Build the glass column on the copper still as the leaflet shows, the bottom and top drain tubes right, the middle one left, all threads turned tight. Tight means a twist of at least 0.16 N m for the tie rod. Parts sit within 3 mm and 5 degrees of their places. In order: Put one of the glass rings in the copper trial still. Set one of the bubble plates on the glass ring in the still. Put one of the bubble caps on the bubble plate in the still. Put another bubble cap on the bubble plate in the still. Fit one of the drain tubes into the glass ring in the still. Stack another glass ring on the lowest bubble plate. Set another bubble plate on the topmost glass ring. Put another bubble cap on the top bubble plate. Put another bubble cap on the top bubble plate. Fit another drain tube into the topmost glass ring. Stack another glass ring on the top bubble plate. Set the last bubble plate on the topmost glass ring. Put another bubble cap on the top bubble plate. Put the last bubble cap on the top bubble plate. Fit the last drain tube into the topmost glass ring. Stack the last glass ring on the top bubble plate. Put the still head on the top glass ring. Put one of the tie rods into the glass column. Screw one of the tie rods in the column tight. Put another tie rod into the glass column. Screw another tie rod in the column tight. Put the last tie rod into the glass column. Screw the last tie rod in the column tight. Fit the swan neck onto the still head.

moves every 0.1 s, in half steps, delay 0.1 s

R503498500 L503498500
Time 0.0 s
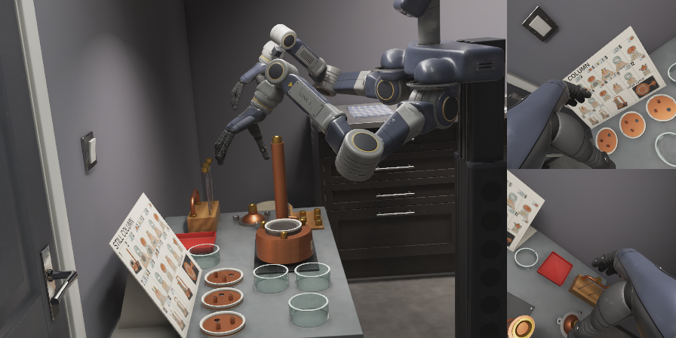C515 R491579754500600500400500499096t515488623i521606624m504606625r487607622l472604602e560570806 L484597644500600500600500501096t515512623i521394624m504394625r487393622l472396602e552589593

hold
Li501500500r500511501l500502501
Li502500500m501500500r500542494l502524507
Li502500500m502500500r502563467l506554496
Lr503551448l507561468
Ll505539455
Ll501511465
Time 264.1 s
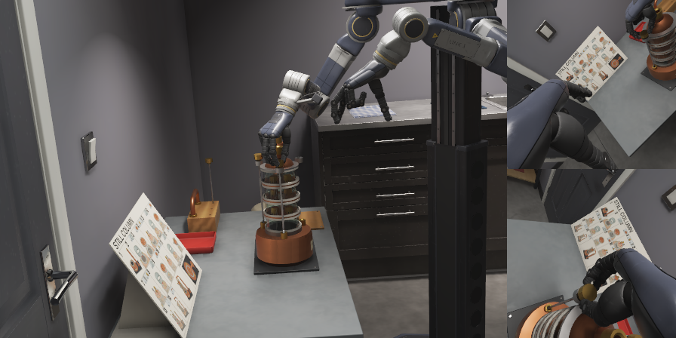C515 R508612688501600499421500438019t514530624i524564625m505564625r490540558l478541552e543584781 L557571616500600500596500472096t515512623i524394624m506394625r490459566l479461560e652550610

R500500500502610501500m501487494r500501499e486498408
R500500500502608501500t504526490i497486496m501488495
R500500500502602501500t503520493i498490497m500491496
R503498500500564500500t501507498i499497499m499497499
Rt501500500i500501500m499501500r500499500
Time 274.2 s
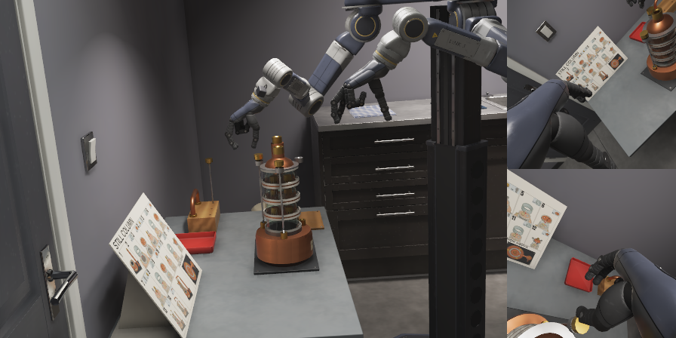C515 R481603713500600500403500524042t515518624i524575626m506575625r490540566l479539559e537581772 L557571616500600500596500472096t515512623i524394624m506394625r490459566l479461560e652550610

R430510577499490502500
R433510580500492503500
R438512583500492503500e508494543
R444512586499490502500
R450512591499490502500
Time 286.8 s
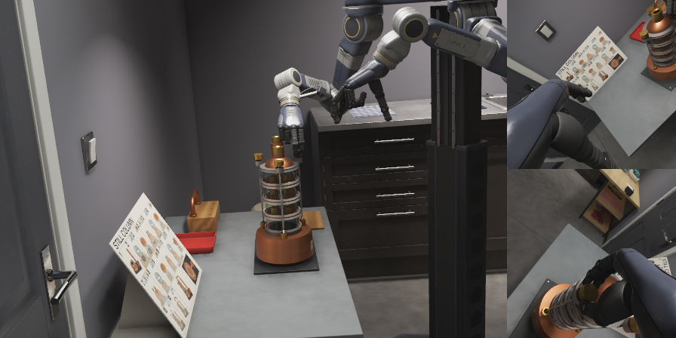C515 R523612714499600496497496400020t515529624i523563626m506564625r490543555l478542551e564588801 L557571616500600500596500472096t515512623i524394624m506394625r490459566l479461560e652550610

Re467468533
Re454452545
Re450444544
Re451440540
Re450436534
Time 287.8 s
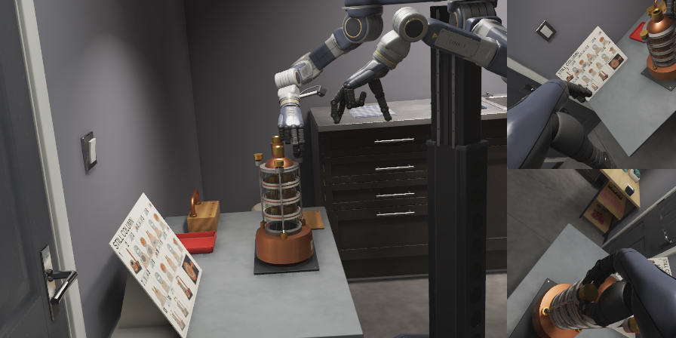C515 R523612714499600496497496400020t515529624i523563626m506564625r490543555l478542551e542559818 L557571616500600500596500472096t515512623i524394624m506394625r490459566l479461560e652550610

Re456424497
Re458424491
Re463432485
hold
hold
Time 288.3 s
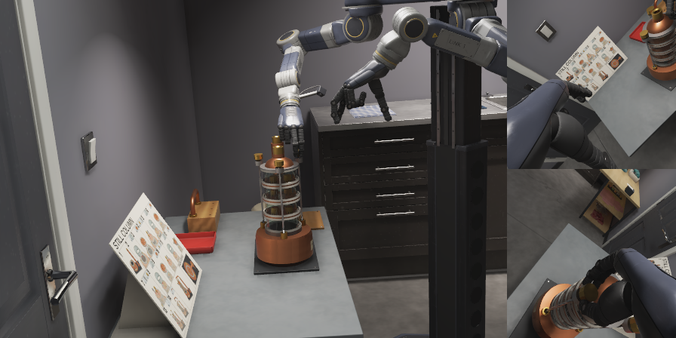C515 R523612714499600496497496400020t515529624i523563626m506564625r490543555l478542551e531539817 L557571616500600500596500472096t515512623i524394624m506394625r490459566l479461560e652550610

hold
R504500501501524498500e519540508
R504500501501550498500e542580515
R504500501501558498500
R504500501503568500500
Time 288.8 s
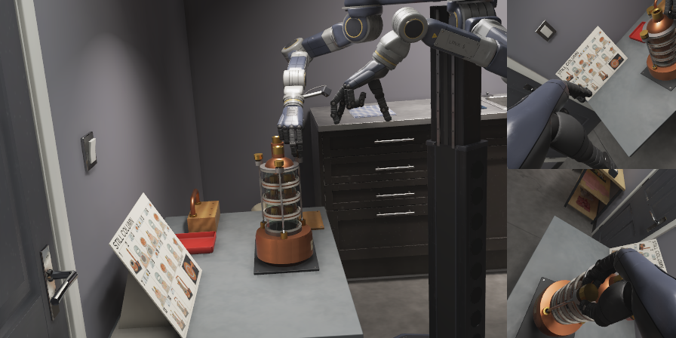C515 R523612714500600496479496402020t514529624i524563626m507564625r490543555l478542551e535546818 L557572616500600500596500472096t515512623i524394624m506394625r490459566l479461560e652550610

R503498500503584500500t506525491m499488495
R502496501503596500500
R500494500503602500500
R498494499501602498500
R500492500500600500500
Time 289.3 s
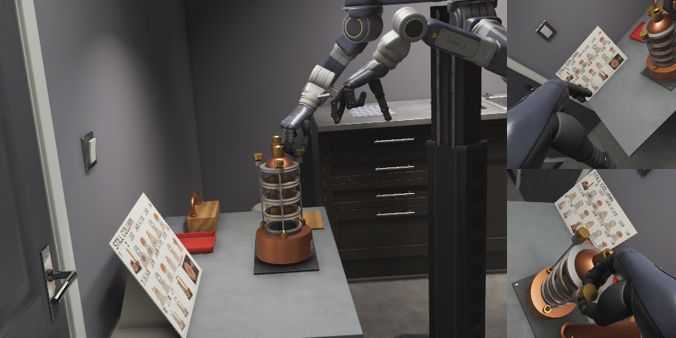C515 R523611714499600499410499456020t515528624i523563626m506563625r490543555l478542551e550578806 L557571616500600500596500472096t515512623i524394624m506394625r490459566l479461560e652550610

R502492501501584498500t502517495i499491497m500494498
R503494503501546498500t500503500i500499500m500499500
Rt500499500i500502500m500501500
R503494503t501498500i499503500m500502500
Rt501497499i499503499m500503499
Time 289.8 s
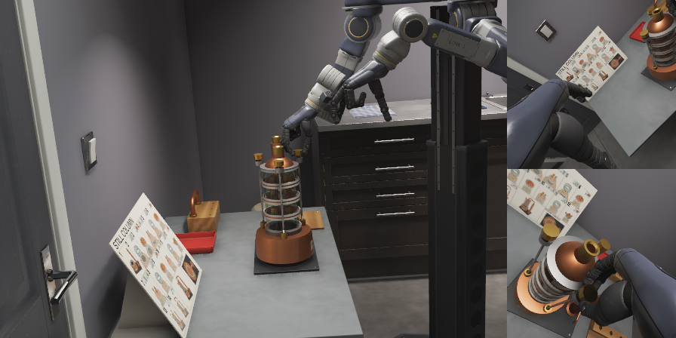C515 R523611714500600500400500502024t515527625i524565626m505565626r490543555l478542551e556591786 L557571615500600500596500472096t515512623i524394624m506394625r490459566l479461560e652550610

Rt501495499i500507499m500505499r500499501l500499501
Rt500497500m501505500r500499502
Ri500503500m501503500r500498506l501498505
R500500503r500499504l501499504
Ri500499500r500498506
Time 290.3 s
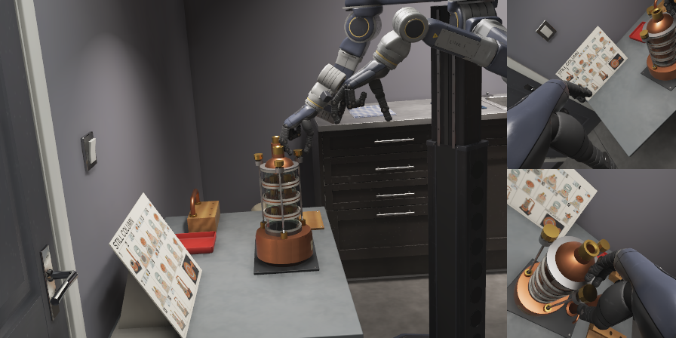C515 R523611714500600500400500502034t515523624i523572625m506571625r490541559l478540554e556591785 L557571616500600500596500472096t515512623i524394624m506394625r490459566l479461560e652550610

Rr500499505l501499503
hold
Ri500499500l500499502
R502498501500484500500r500500501l500500502e492490519
R499498502499444502500r500500501e479466569
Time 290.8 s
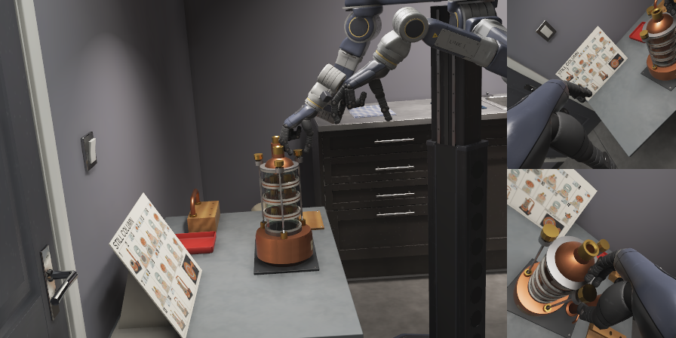C515 R523611714500600500400500501033t515523624i523571625m506571625r490540565l479538558e556591785 L557571616500600500596500472096t515512623i524394624m506394625r490459566l479461560e652550610

R499498504500410500500
R504496508500396500500
R505496507498394499500
R505498504498398499500e447384581
R502498501498404499500
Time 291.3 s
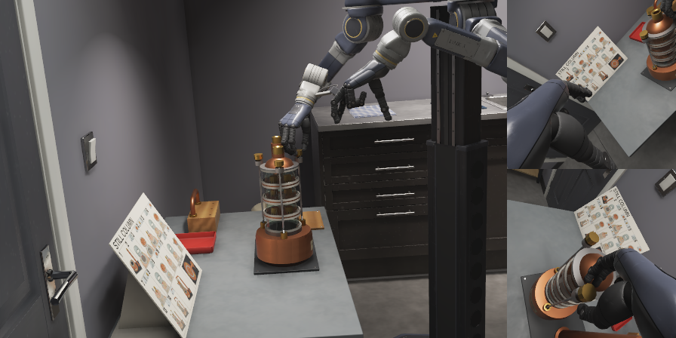C515 R524610715500600501436501423033t515523624i523570625m506571625r490540566l479539559e548573810 L557571616500600500596500472096t515512623i524394624m506394625r490459566l479461560e652550610

R500498500498412499500
R498496499498420499500e445406503
R499496502497422500500
R499498502497422500500
R500498500498422499500
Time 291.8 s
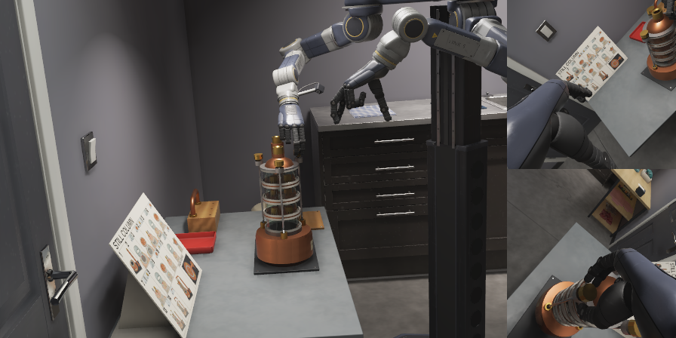C515 R523610715499600501511501401033t515523624i523570625m506571625r490540566l479539559e533546816 L557571616500600500596500472096t515512623i524394624m506394625r490459566l479461560e652550610

R501496498498414499500
R501498498498402499500
R503500500500394500500e447498414
R503500500500392500500
R501498498500392500500e453482395
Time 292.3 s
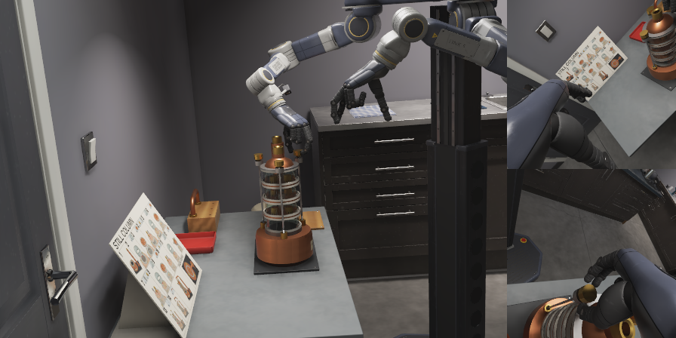C515 R523610715500600500585500448033t515523624i523570625m506571625r490540566l479539559e522546800 L557571616500600500596500472096t515512623i524394624m506394625r490459566l479461560e652550610

R503498500500392500500
R502498501502392501500e471478397
R503500503500392503500e479474401
R502500501500392503500t500505500i500495500m500495500
R502502501502392501500e493472418
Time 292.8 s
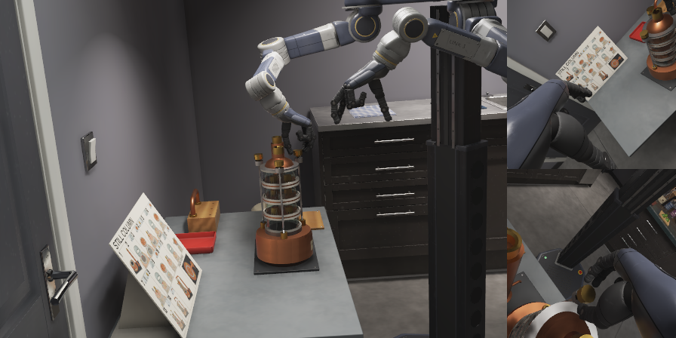C515 R523610714500600499588500548033t515523624i523570625m506571625r490540566l479539559e512541773 L557571616500600500596500472096t515512623i524394624m506394625r490459566l479461560e652550610

R500502503502414501500t500505500i500495500
R499500502500456500500t500499500i500495500m500495500
R500502503t500504499i500498499m500498499
R500502503t501517495i499491497m499493497r500500498l500501499
R499502502500522500500t503530489i498486495m499488494r500500497l501500497
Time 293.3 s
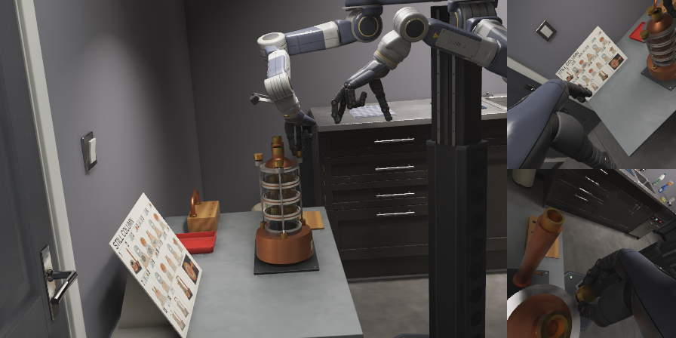C515 R523610714500600500553500585023t515527624i524565625m506565625r490540566l479539559e512537761 L557571616500600500596500472096t515512623i524394624m506394625r490459566l479461560e652550610

R500502503500566500500t504534486i498484494m499485493l501500497e501516533
R502502504500598500500i497483494r500500497l501501497
R502500504500608500500m500485494r500500497l501500497e508526577
R502500504499608502500r500500497l500500498
R502500504499608502500r500500497l500500498e522524595
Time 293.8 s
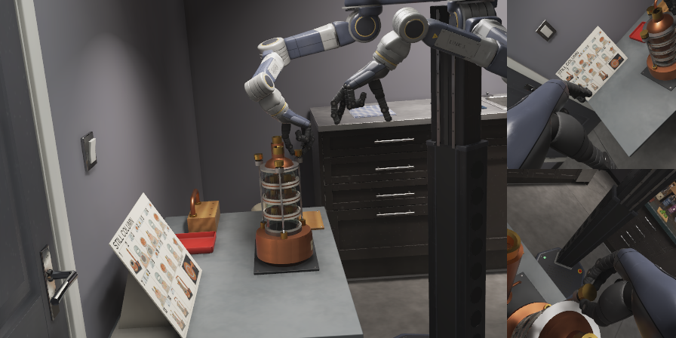C515 R523611714500600500597500525019t515530624i524564625m505564624r490540561l479539555e512541773 L557572616500600500596500472096t515512623i524394624m506394625r490459566l479461560e652550610

R502502504498608499500
R502502504498608499500t504531487r500501497l500501498e542520603
R503502505500608500500t504530488m500486494
R503502505500608500500e553510592
R502502504499604502500t505529488i498484494r499501499l500501499
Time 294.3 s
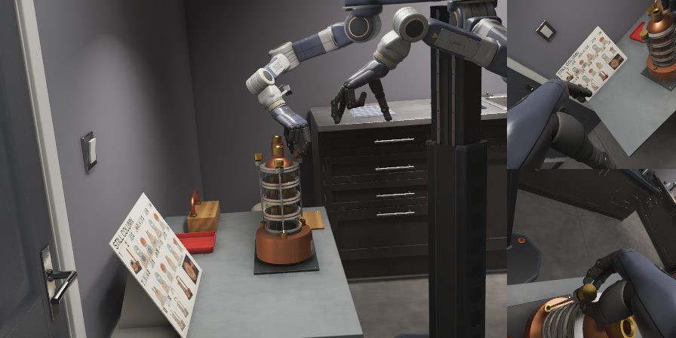C515 R523611715500600500571500429019t514530624i524564625m506564624r490541557l479540552e522547800 L557571616500600500596500472096t515512623i524394624m506394625r490459566l479461560e652550610

R502502504500594503500e539488562
R503502505500586500500t505528489i498484495l500501499e534492544
R505502504500580500500i497485495r500501499e550540534
R506502502500580500500e565584518
R506502502500582500500t505527490m499487495r500502499
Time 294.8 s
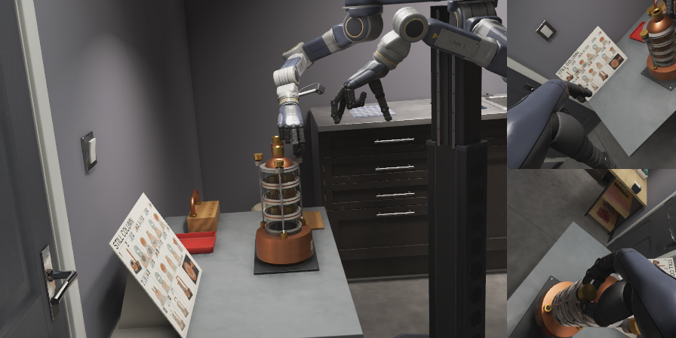C515 R523611715500600500492500400019t514530624i525564625m506565624r490542556l478542551e535550817 L557571615500600500596500472096t515512623i524394624m506394625r490459566l479461560e652550610

R506502502502586501500e564598480
R504502501502592501500
R502502501502600501500
R502500501502604501500
R502500501502600501500
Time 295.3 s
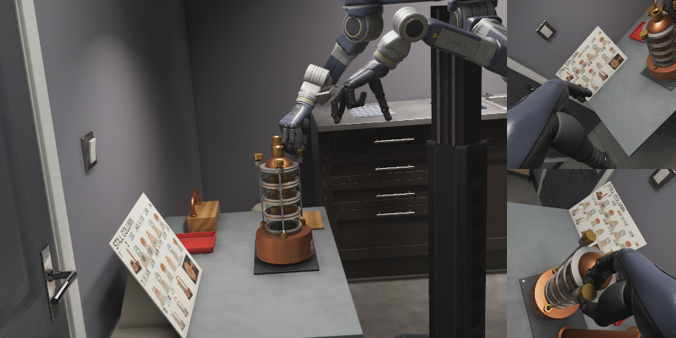C515 R523611714500600499418500443019t515530624i524564625m505564624r490543556l478542551e553577809 L557571616500600500596500472096t515512623i524394624m506394625r490459566l479461560e652550610

R500500500502592501500e535570383
R502500501502576501500t503517495i498491497m500493497
R503500503502540501500t501503499i500499500m500499500
Rt500499500i500502500m500502500
Rt501498500i500503500m500502500
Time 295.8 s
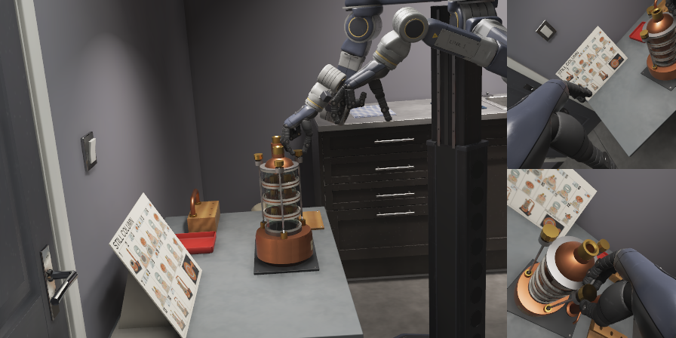C515 R523611714500600499400500503022t514528624i524564625m505565625r490543556l478542551e562593784 L557571615500600500596500472096t515512623i524394624m506394625r490459566l479461560e652550610

Rt501497500i500504500m500504500
Rt500497500i500504500m500504500
Rt500496500i500502500r500499501l500500501
Rt500498500i500501500r500498503l500499504
Rm501500500r500498507l501497504
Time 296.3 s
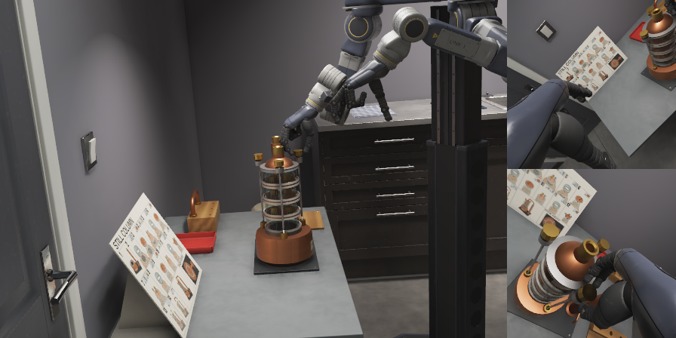C515 R523611714500600500400500502031t515524624i524569625m505570625r490543556l478542551e562594784 L557571616500600500596500472096t515512623i524394624m506394625r490459566l479461560e652550610

Ri499501500m501500500r500500505l500499504
Rr500500502l500500502
Rr500500502l500500502
hold
R500498503500486500500r500500502l501500502e483488520
R499498502500446500500r500500502e465464570
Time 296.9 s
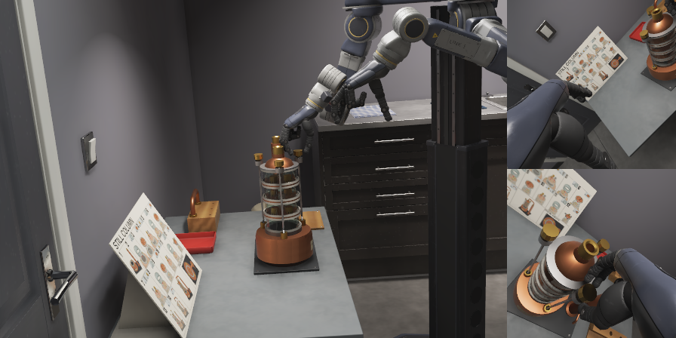C515 R523611714500600500400500502032t515523624i523570625m506570625r490541563l478539557e562593784 L557571616500600500596500472096t515512623i524394624m506394625r490459566l479461560e652550610

R499498504500412500500l501500502
R502498507498398499500
R503496505498396499500r500499501
R505496504498398499500
R502498501498402499500r500499501
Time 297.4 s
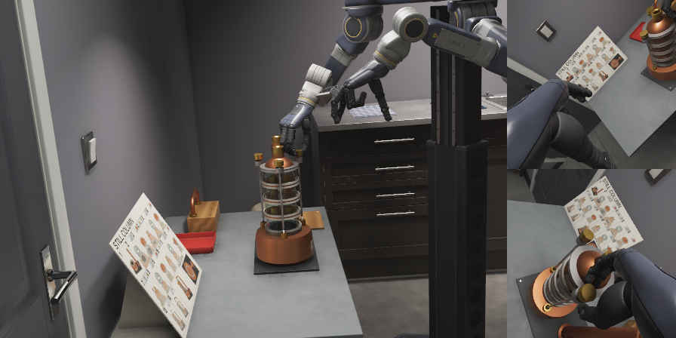C515 R523611715500600501427500432032t515523624i523570625m506570625r490541565l479539559e551576809 L557571616500600500596500472096t515512623i524394624m506394625r490459566l479461560e652550610

R499498502498410499500
R498496499497418500500
R498496499497420500500
R500496500498420499500
R500496500498418499500
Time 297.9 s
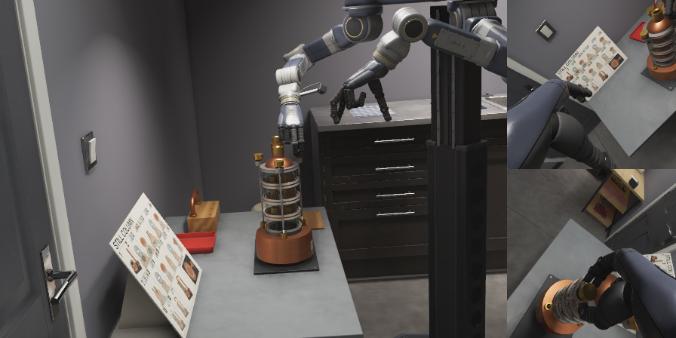C515 R523611715500600501504501400032t515523624i523570625m506570625r490540566l479539559e534550816 L557571616500600500596500472096t515512623i524394624m506394625r490459566l479461560e652550610

R501498498497410500500
R503498497498400499500
R501498498500394500500e444494411
R501500498500392500500
R503500500500392500500e453480398
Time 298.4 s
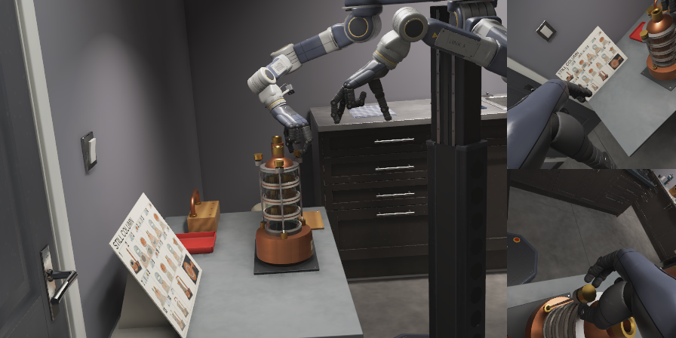C515 R523610715500600500581500441032t515523624i523570625m506570625r490540566l479539559e522548800 L557571616500600500596500472096t515512623i524394624m506394625r490459566l479461560e652550610

R503498503500392500500e457462393
R503498503500392500500e467462396
R502500501500392503500
R502500501500392503500t500504500i500496500m500496500e488474409
R502502501502392501500
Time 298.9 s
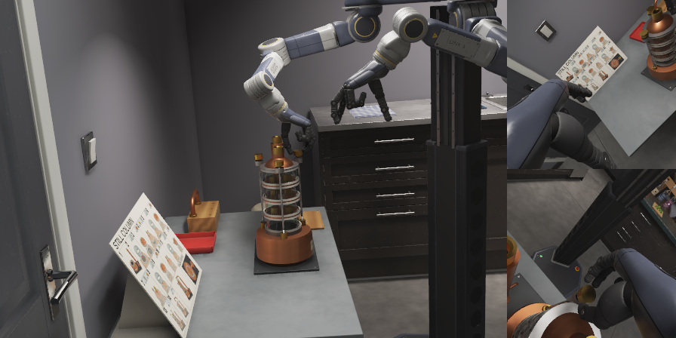C515 R523610714500600499592500540032t515523624i523570625m506570625r490540566l479539559e512541773 L557571616500600500596500472096t515512623i524394624m506394625r490459566l479461560e652550610

R500502500500418500500t500504500i500496500e498478443
R500502500500462500500t500499500i500496500m500496500
Ri500498500
Rt501505499i500497499m500498499
R500502503500526500500t502519495i499491497m500493497r500500498l500500498
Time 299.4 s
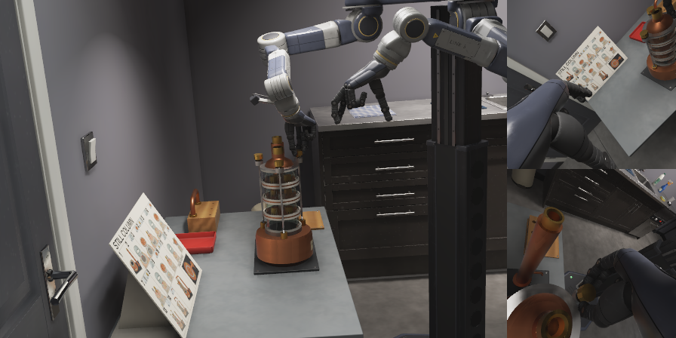C515 R523611714500600500554500584025t515526624i524566626m506565625r490540566l479539559e512536761 L557571615500600500596500472096t515512623i524394624m506394625r490459566l479461560e652550610

R499502502500570500500t503531489i498486495m499488494r500500497
R499502504500598500500t504532487i498484495m499486494l501500497e504524564
R500500506500606500500t505531487i498483494m499485493r500500497
R503500505499608502500r500500497l501501498e515524591
R503500505499608502500i497483494r500500497l500500498
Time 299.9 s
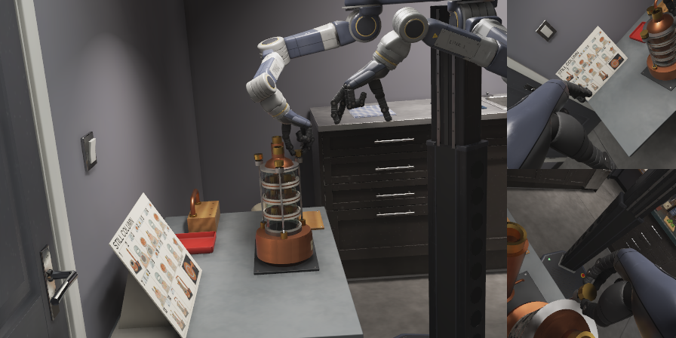C515 R523611714500600500594500534019t513530623i524564625m505564624r490540563l479539556e513542773 L557571615500600500596500472096t515512623i524394624m506394625r490459566l479461560e652550610

R503500505498608499500r500500497l500500498e533522601
R503500505498608499500
R503500505500608500500r500501497l500501498e550516599
R505502504500608500500
R505500504499602502500e549496578
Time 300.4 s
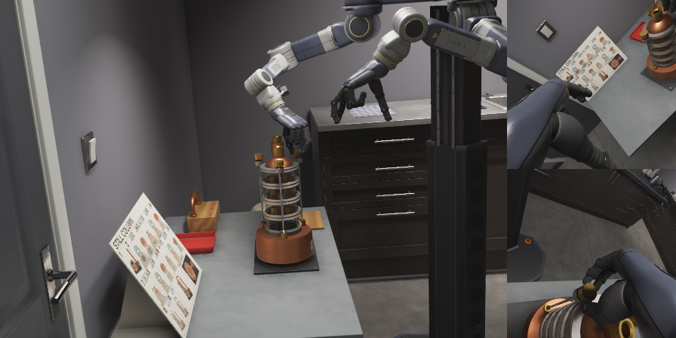C515 R523611715500600500576500435019t513530623i525564625m505564624r490540559l479540553e522547801 L557571616500600500596500472096t515512623i524394624m506394625r490459566l479461560e652550610

R505500504499590502500t507530488m501485494r499501499l500501499
R505502504500582500500e532496543
R507502504500580500500e547540531
R507502504500578500500t506529488m499485494r500501499l500501499e564580520
R507502504500580500500e565592500
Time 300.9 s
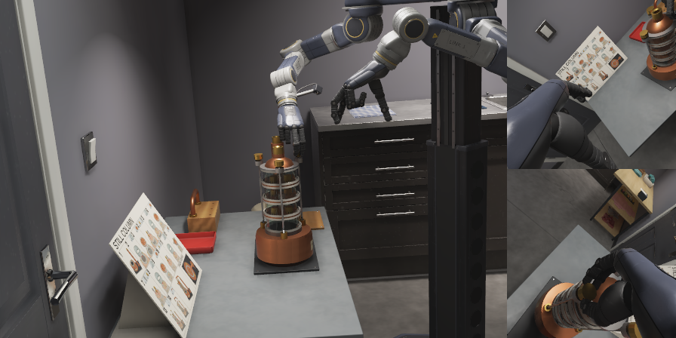C515 R523611715500600500507500400019t514530623i525564625m506564624r490541557l478541552e535550817 L557572616500600500596500472096t515512623i524394624m506394625r490459566l479461560e652550610

R506502502502586501500t507528489m499486494r500501499e562600479
R504502501502592501500t507527489i496484494r500501499
R504502501502600501500
R503500500502606501500
R501500498500600500500t505529488i498482494
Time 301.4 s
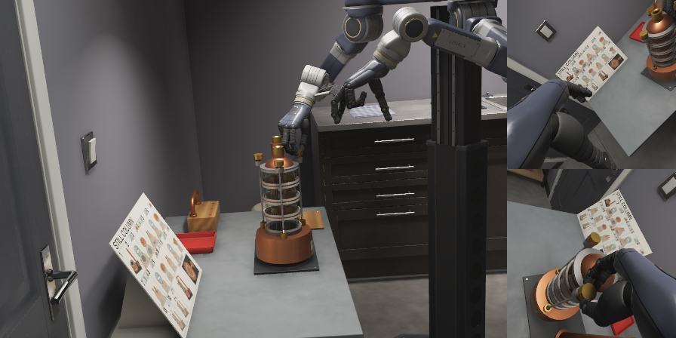C515 R523611715500600499424500435019t515530623i523565625m505564624r490543556l478542551e553577809 L557571616500600500596500472096t515512623i524394624m506394625r490459566l479461560e652550610

R501500498500592500500e537566385
R503500500502574501500t503519494i499489497m501492497
R504500501502540501500t501504500i499499500m500499500
Rt501499500i499502500m500501500
Rt501498500i499503500m499502500
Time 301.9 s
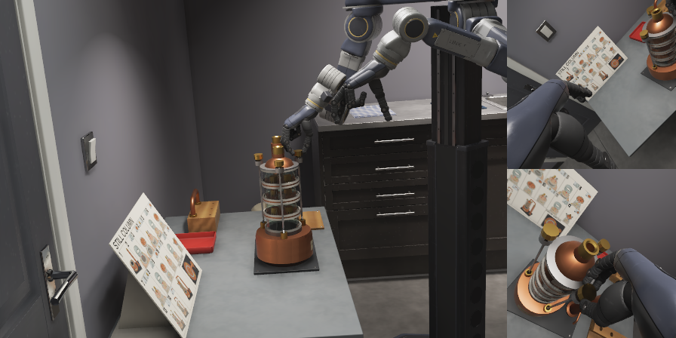C515 R523611714500600499400500503021t514529624i524565625m505564625r490543556l478542551e562593785 L557571616500600500596500472096t515512623i524394624m506394625r490459566l479461560e652550610

R503500503t501497500i499504500m500503500
Rt501497500m500503500
hold
Rt500498500r500499502l500499501
Ri501500500m501501500r500499504l500499502
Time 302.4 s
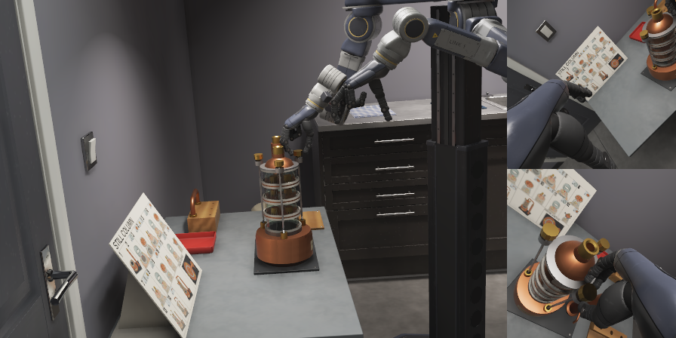C515 R524611714500600500400500503029t515525624i523570625m505568625r490543556l478542551e562593784 L557571616500600500596500472096t515512623i524394624m506394625r490459566l479461560e652550610

Rt500499500m501502500r500497504l501498505
Rr500499506l500499503
Ri500501500r500499503l501498505
Rm500501501r500500502
R499498502500484500500r500500502e483488520
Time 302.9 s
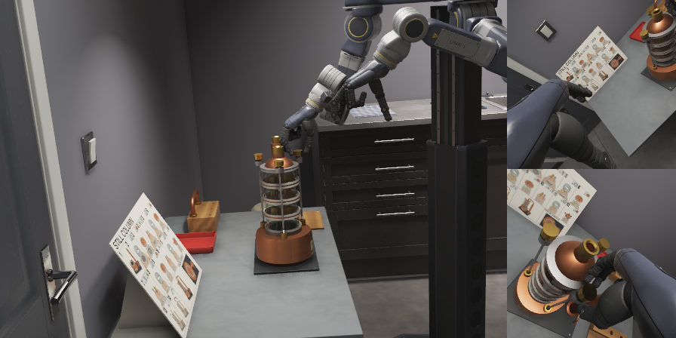C515 R524611714500600500400500503031t515524624i524570625m506570625r490540562l478540556e562593784 L557571616500600500596500472096t515512623i524394624m506394625r490459566l479461560e652550610

R499496502500446500500l500500502e465464567
R499498504500412500500r500500502
R502498507500398500500r500500502
R505496507498394499500
R505498504498398499500
